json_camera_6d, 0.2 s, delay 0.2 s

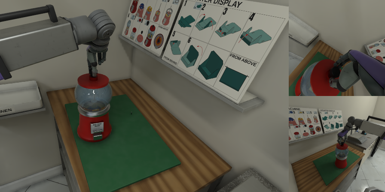R -204 -101 748, -10 85 51, -36 -51 78, 36, tips 15 22 122, 24 73 123, 7 73 123, -9 32 78, -18 32 70. Base. Camera 646, 12 -85 -51
{"arm": {"position": [-0.204, -0.101, 0.748], "rotation": [-0.929, 0.101, -0.357, -0.356, -0.514, 0.781], "gripper": 0.036, "thumb": [0.015, 0.022, 0.122], "index": [0.024, 0.073, 0.123], "middle": [0.007, 0.073, 0.123], "ring": [-0.009, 0.032, 0.078], "little": [-0.018, 0.032, 0.070]}, "base": [0.000, 0.000, 0.000]}

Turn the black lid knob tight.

{"arm": {"position": [-0.205, -0.101, 0.748], "rotation": [-0.928, 0.096, -0.360, -0.356, -0.514, 0.780], "gripper": 0.026, "thumb": [0.015, 0.028, 0.122], "index": [0.024, 0.068, 0.123], "middle": [0.007, 0.068, 0.123], "ring": [-0.009, 0.032, 0.077], "little": [-0.018, 0.033, 0.071]}, "base": [0.000, 0.000, 0.000]}
